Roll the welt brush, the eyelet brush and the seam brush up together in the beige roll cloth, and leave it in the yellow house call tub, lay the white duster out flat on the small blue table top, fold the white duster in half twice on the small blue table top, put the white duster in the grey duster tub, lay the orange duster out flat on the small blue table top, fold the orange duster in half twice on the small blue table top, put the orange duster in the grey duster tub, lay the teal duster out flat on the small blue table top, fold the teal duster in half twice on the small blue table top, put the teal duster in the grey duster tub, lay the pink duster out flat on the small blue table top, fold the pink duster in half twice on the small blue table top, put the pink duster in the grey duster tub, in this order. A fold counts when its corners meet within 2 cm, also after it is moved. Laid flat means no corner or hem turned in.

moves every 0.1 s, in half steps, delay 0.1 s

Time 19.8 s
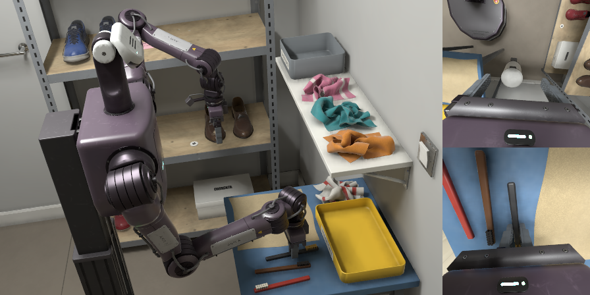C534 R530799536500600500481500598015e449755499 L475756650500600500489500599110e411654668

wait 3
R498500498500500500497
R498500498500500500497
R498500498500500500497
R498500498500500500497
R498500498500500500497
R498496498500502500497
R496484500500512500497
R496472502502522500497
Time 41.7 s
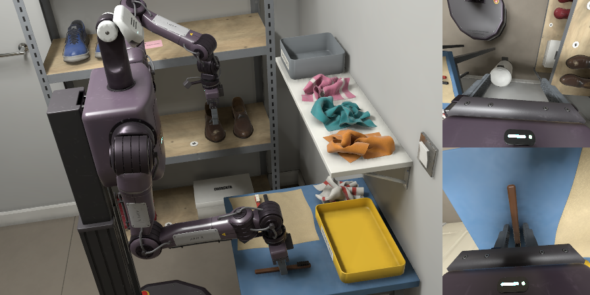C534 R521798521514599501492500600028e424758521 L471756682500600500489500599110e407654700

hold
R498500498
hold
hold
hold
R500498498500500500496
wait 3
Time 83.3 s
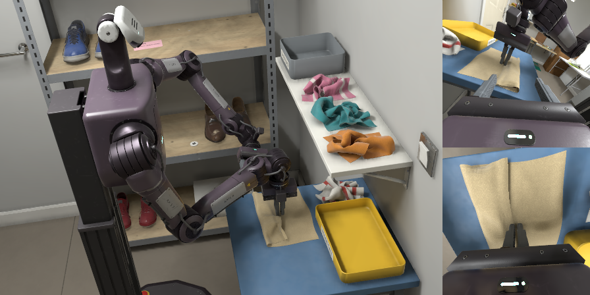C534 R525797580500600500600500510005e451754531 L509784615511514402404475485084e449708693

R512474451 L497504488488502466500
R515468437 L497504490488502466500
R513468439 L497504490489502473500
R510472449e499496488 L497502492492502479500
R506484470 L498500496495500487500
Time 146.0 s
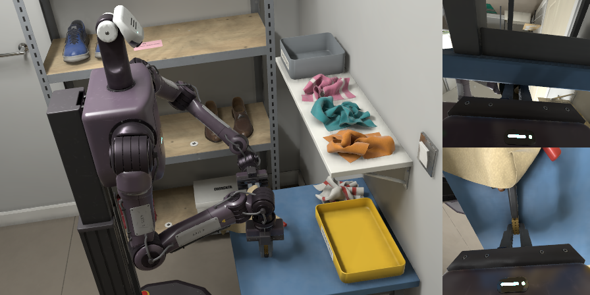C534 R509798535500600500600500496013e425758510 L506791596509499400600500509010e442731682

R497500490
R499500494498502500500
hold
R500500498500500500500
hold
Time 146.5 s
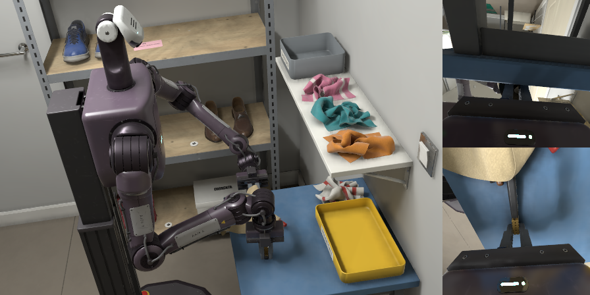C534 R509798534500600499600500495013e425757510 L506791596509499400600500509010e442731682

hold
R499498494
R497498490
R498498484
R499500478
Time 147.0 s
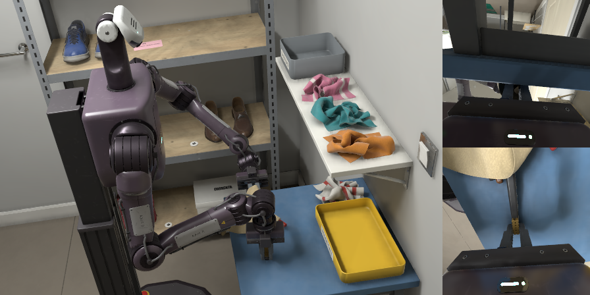C534 R509798532500600500600500496013e424757510 L506791596509499400600500509010e442731682

R499500472
R500498468
R500498464
R499498462
R499498462
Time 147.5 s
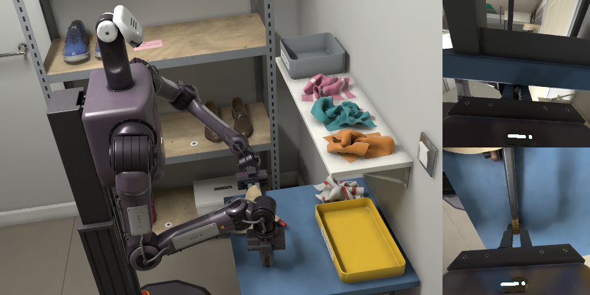C534 R509797524500600500600500496013e422757511 L506791596509499400600500509010e442731682

R499498462
R497500461
R496500463
R498498466500498500500
R496498465500496500500
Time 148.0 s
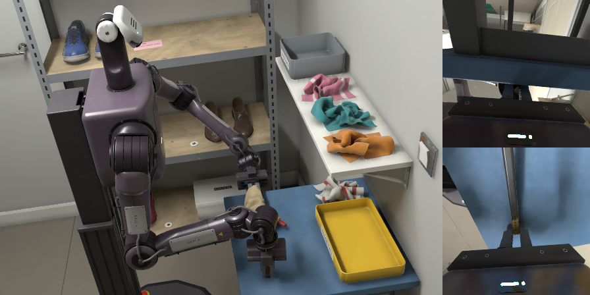C534 R509797513500600500600500496013e421757512 L506791596509499400600500509010e442731682

R494500463500496500500
R494500463500494500500
R492500463500492500500
R492500463500492500500
R494500467500494500500
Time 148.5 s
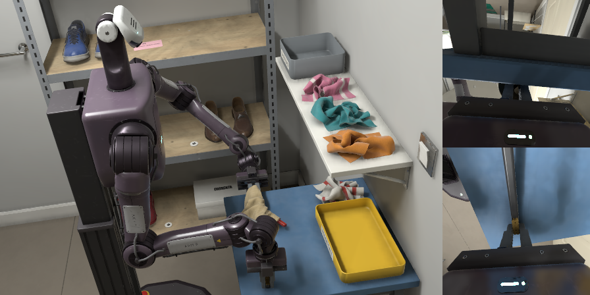C534 R508797503500600500600500502013e420758513 L506791596509499400600500509010e442731682

R493500471500494500500
R494500479500494500500
R497500488
R499500494
hold
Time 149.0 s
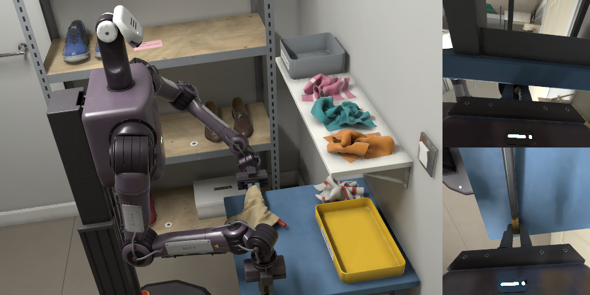C534 R507798498500600500600500506013e420758514 L506791596509499400600500509010e442731682

hold
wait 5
R500500502496498498500
R498500502494498497500
R496500500490500499500
R496500500486500498500
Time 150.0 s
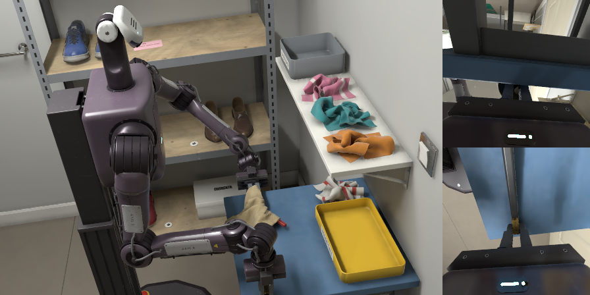C534 R507798498501600497600499507013e418757511 L506791596509499400600500509010e442731682

R496500500484498498500
R496500502484498498500
R498500502488498499500
R496502502492498499500
hold
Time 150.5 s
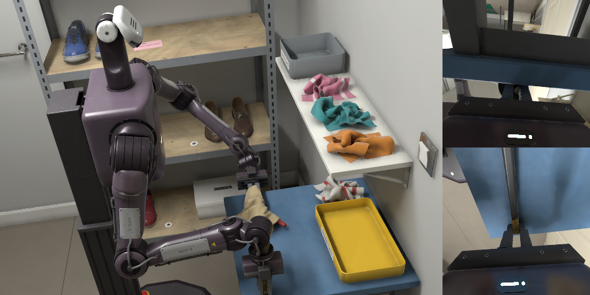C534 R506798498502599483600499509013e416755500 L506791596509499400600500509010e442731682

hold
hold
R500498498500502500511
R500496496500502500513
hold
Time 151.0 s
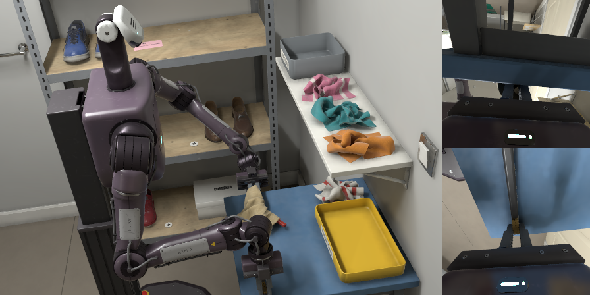C534 R506798498502598482600499508016e416755500 L506791596509499400600500509010e442731682

hold
hold
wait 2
R500486502e504500498
R500470504498500500500e507500495
R499462508e511500489
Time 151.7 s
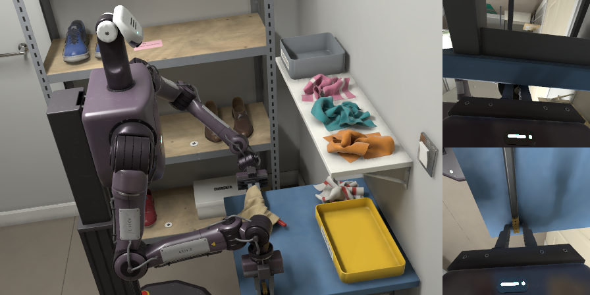C534 R506796498502598482600499508026e417755499 L506791596509499400600500509010e442731682

R501466512500498502500e515500490
R505476525502494502500
R513486542504492500503
R523492563506486503500
R529494578506480503500
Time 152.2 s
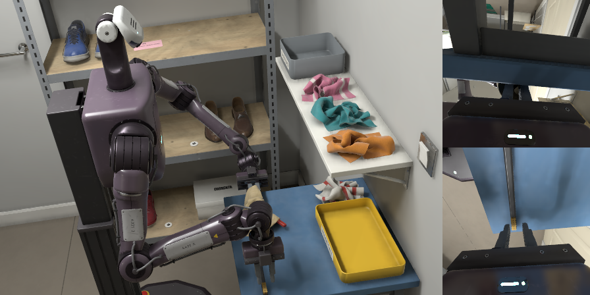C534 R508789506502599483599500513026e423755499 L506791596509499400600500509010e442731682

R534494587508478503500
R536496591508478503500
R535496593508476503500
R535496593510476503500
R536496591510476503500
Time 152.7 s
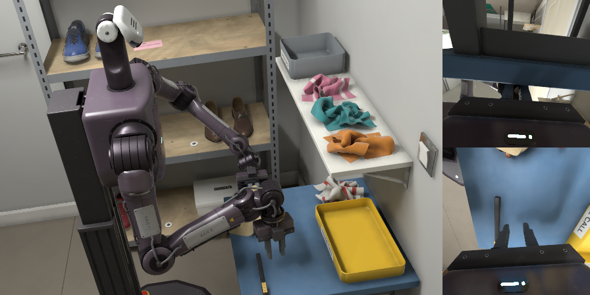C534 R518788531502600490594502534029e436757509 L506791596509499400600500509010e442731682

R536496589510476501500
R534496585510478501500
R529498576508480503500
R521498557506484503500
R514498536504490500500
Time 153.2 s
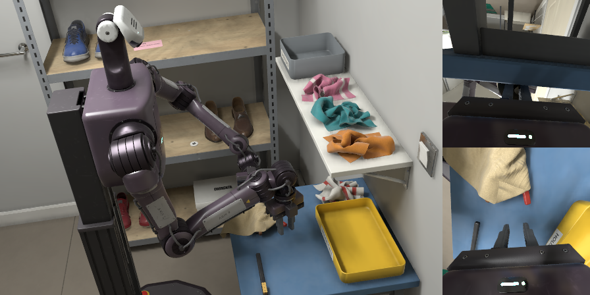C534 R528787554500600498585501553029e448755522 L506791597509499400600500509010e442731682

R504498515
R500500502
hold
hold
hold
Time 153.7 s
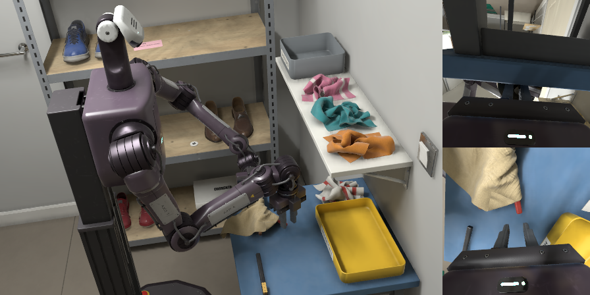C534 R529787557500600499583501556029e449755524 L506791597509499400600500509010e442731682

hold
hold
R498498496
hold
hold
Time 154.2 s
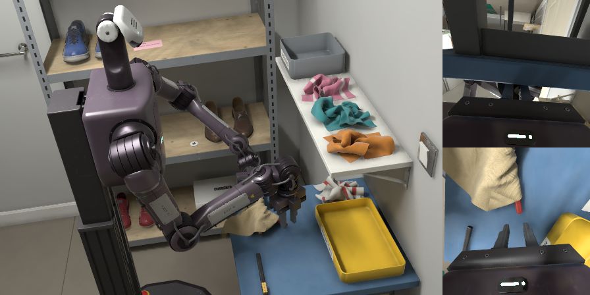C534 R529787557500600499583500556029e448755524 L506791597509499400600500509010e442731682

hold
L498498498500500500500
R498500498
hold
hold
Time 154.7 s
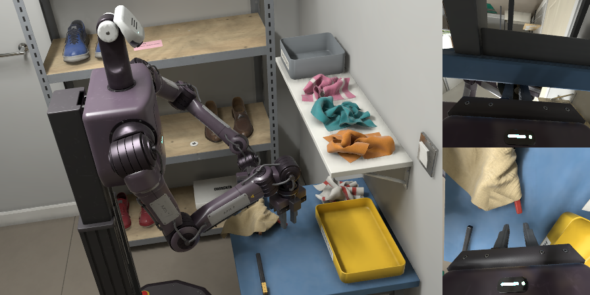C534 R529787557500600499583501556029e448755524 L506791597509499400600501509010e442731682

hold
hold
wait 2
L498498498500500500510
L498498498500500500506
hold
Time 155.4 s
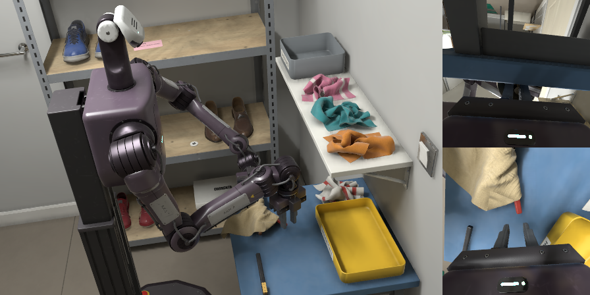C534 R529787557500600499583501556029e448755523 L506791597509499400600501509010e442731682

hold
hold
hold
hold
hold
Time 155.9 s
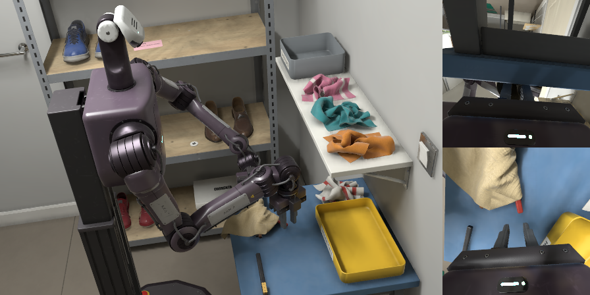C534 R529787557500600499583501556029e448755523 L506791597509499400600501509016e442731682

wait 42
L498500498500500500503
L498500498500500500503
L498500502502500500503
L497506508502500500503
L496510514502500498500
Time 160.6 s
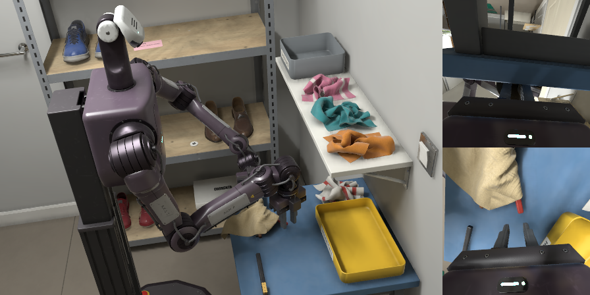C534 R529787557500600499583501556029e448755524 L506791597509499400600501509019e442731682

L496510518502500498497
L496508518502500500500
L497504512
L497502508
L498500502500500500508
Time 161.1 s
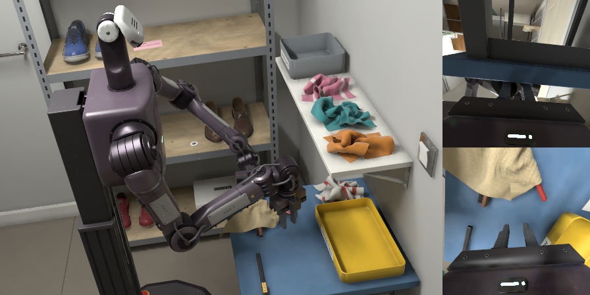C534 R529787557500600499583501556029e448755524 L505793602510500400600501510016e442730683

hold
hold
L498498498500500500497
hold
hold
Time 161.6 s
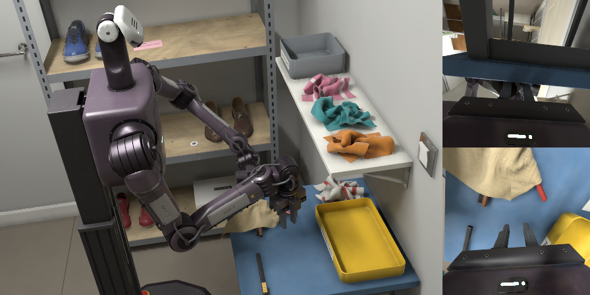C534 R529787557500600499583501556029e448755523 L505793602510500400600501510017e442730683

hold
L498498498500500498497
hold
L498498500500500500497
hold
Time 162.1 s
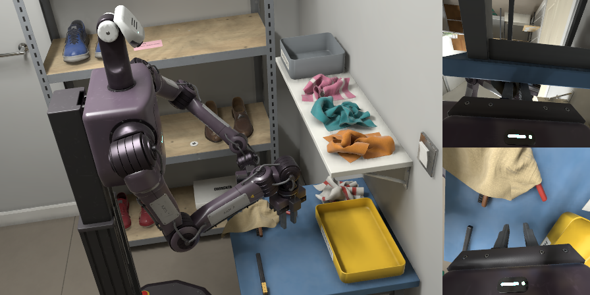C534 R529787557500600499583501556029e448755523 L505793602509500400600500509006e442730683

L498500498502500500497
hold
L498498498500500500500
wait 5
L500500498
L502502498
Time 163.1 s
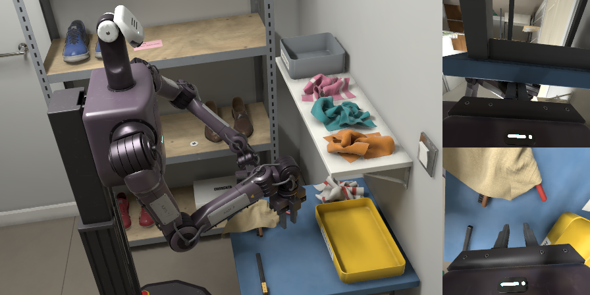C534 R529787557500600499583501556029e448755523 L505794602510500400600501510002e442730683

hold
hold
hold
R501498506500492500500
R504500517500484500503
R507500529502476500500
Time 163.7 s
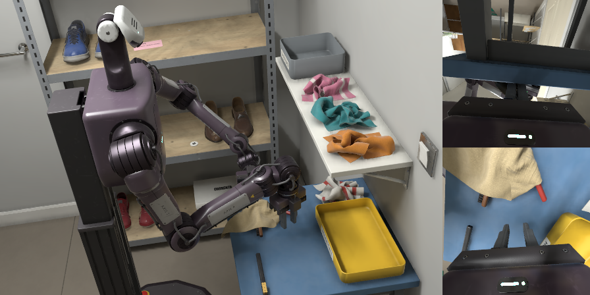C534 R529787558500600499581501559029e449755525 L506794602509500400600500509002e442731682

R510498537502468500500
R511498542500464498500
R509500541500464498504
R509500541500466500500
R507500541502470500500
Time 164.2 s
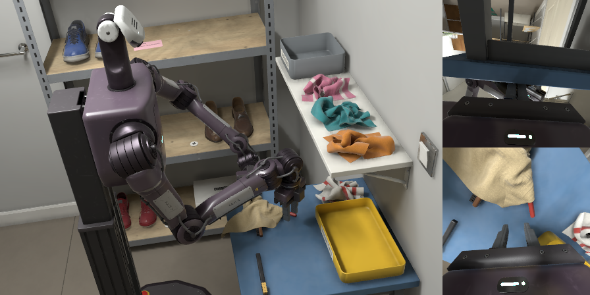C534 R532788570500600500559500581033e453753531 L506794602510500400600501510002e442731682

R506500531502478500500
R502502520500486500500
R499508512
R497514508
R498522504
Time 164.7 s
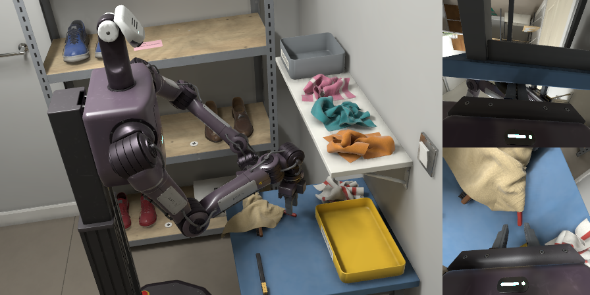C534 R534789577500600500546500589033e455751534 L506794602510500400600501510002e442731682

R498526504
R498528504
R496526502
R496518500
R498512498
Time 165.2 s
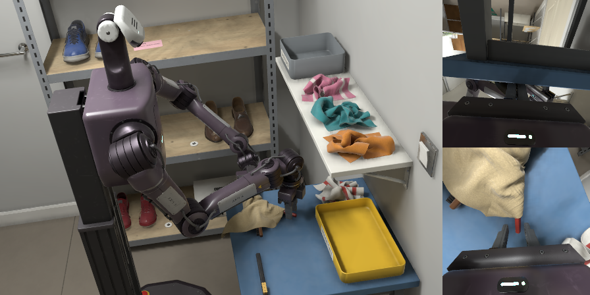C534 R533797578500600500546500589033e454752534 L506794602510500400600501510002e442731682

R498506498
hold
hold
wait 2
R500498502500498498497
R502500504
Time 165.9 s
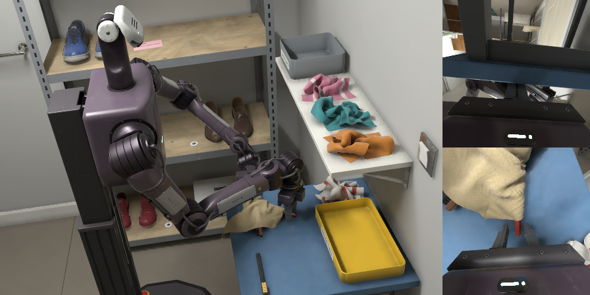C534 R533798578500600500546500589033e454752534 L506794602510500400600501510002e442731682

hold
hold
hold
R498498498502500500497
hold
